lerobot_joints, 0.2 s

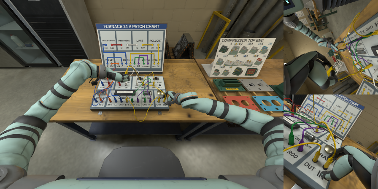R joints 39 59 -57 119 42 -65 99, 456 -157 57, 5 31 -95, 100 0 5, 36, tips 13 15 104, 20 64 105, 5 64 105. L joints 40 46 -25 109 112 -61 -90, 501 81 236, 73 -51 -46, 57 82 0, 2, tips 15 -28 90, 16 -48 92, 5 -37 52. Torso joints 287. Base. Head 0 49. Camera 112 0 587, 59 0 -80, 0 -100 0
{"right_j1.pos": 39.0, "right_j2.pos": 58.8, "right_j3.pos": -56.9, "right_j4.pos": 119.2, "right_j5.pos": 42.3, "right_j6.pos": -64.7, "right_j7.pos": 99.5, "right_grip.pos": 45, "right_thumb_x.pos": 12.5, "right_thumb_y.pos": 15.1, "right_thumb_z.pos": 104.3, "right_index_x.pos": 20.0, "right_index_y.pos": 63.8, "right_index_z.pos": 105.1, "right_middle_x.pos": 5.5, "right_middle_y.pos": 64.4, "right_middle_z.pos": 105.1, "left_j1.pos": 39.7, "left_j2.pos": 46.0, "left_j3.pos": -25.0, "left_j4.pos": 109.2, "left_j5.pos": 111.8, "left_j6.pos": -61.5, "left_j7.pos": -89.7, "left_grip.pos": 3, "left_thumb_x.pos": 15.0, "left_thumb_y.pos": -27.7, "left_thumb_z.pos": 89.9, "left_index_x.pos": 15.7, "left_index_y.pos": -48.0, "left_index_z.pos": 91.8, "left_middle_x.pos": 5.3, "left_middle_y.pos": -37.5, "left_middle_z.pos": 52.3, "t1.pos": 287.4, "forward.pos": 0.0, "left.pos": 0.0, "turn_left.pos": 0.0, "pan.pos": 0.0, "tilt.pos": 48.8}

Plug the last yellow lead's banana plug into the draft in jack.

{"right_j1.pos": 41.5, "right_j2.pos": 58.6, "right_j3.pos": -58.3, "right_j4.pos": 120.2, "right_j5.pos": 44.3, "right_j6.pos": -69.6, "right_j7.pos": 101.0, "right_grip.pos": 36, "right_thumb_x.pos": 12.5, "right_thumb_y.pos": 20.1, "right_thumb_z.pos": 104.3, "right_index_x.pos": 20.0, "right_index_y.pos": 58.8, "right_index_z.pos": 105.1, "right_middle_x.pos": 5.5, "right_middle_y.pos": 59.4, "right_middle_z.pos": 105.0, "left_j1.pos": 39.6, "left_j2.pos": 46.0, "left_j3.pos": -25.0, "left_j4.pos": 109.2, "left_j5.pos": 111.9, "left_j6.pos": -61.5, "left_j7.pos": -89.7, "left_grip.pos": 0, "left_thumb_x.pos": 15.9, "left_thumb_y.pos": -34.9, "left_thumb_z.pos": 86.6, "left_index_x.pos": 16.6, "left_index_y.pos": -42.2, "left_index_z.pos": 88.7, "left_middle_x.pos": 5.3, "left_middle_y.pos": -37.5, "left_middle_z.pos": 52.2, "t1.pos": 287.6, "forward.pos": 0.0, "left.pos": 0.0, "turn_left.pos": 0.0, "pan.pos": 0.1, "tilt.pos": 48.7}
